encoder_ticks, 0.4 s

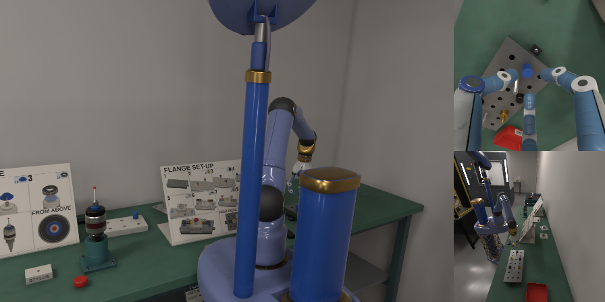R joints 45 36 -18 86 16 59 -76, 355 -432 132, 5 2 -100, 99 15 5, 35, tips 0 -25 146, 22 13 147, -22 13 146. Torso joints 586. Base. Camera -664 606 641, 82 -52 -23, -53 -85 5
2557,2463,1843,3026,2226,2723,1182,35,0,-25,146,22,13,147,-22,13,146,586,0,0,2048

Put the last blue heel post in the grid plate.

2556,2461,1842,3023,2224,2732,1184,36,0,-25,146,22,12,147,-23,14,147,586,0,0,2048
